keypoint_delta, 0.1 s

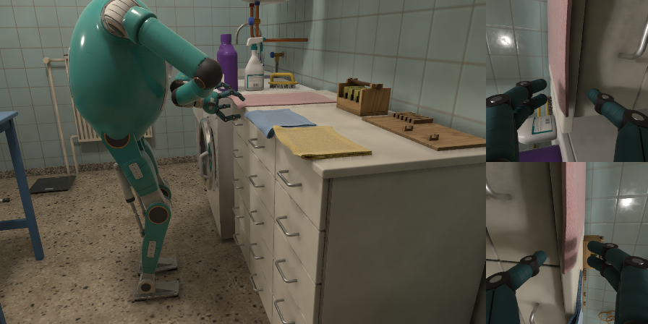R -19 275 1431, 96 21 20, 21 -98 4, 55, tips 0 -37 145, 12 35 146, -12 36 147. L -67 274 1655, 95 23 20, -22 97 -5, 55, tips 0 37 145, 12 -35 146, -12 -35 146. Base. Camera 1133, 0 34 94, 100 1 0

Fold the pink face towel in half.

R501511500510482503496470500t500500500i500501500m500501500 L501512500510482503497471499t500501500i500500500m500500500 B500500500
